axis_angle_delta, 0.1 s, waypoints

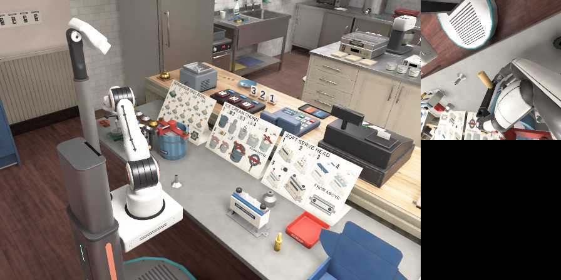R 344 398 155, 43 -90 -5, -8 2 -100, 67, tips 20 8 177, 21 128 178, 9 64 89, -15 61 79, -31 59 72. Base. Camera -489 -956 1133, 59 61 -53, 74 -67 4

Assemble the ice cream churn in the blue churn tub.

position: 0.1 -0.1 0.0; gripper: 5.1; thumb: 0.3 3.6 -0.4; index: 0.3 -3.6 -0.2; middle: 0.0 0.0 0.0; ring: 0.0 0.0 0.0; little: 0.1 0.0 0.0
base: 0.0 0.0 0.0
